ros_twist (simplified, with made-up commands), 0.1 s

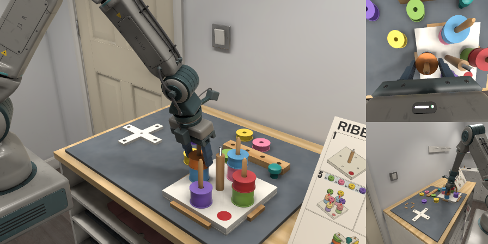R 462 -273 101, 25 -1 -97, 0 -100 1, 59. Base. Camera -144 -839 597, 63 65 -43, 71 -71 -3

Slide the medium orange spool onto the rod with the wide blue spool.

twist: {linear: {x: 0.000, y: 0.000, z: 0.000}, angular: {x: 0.00, y: 0.00, z: 0.00}}
gripper: {position: 0.074}
cmd_vel: {linear: {x: 0.000, y: 0.000}, angular: {z: 0.00}}
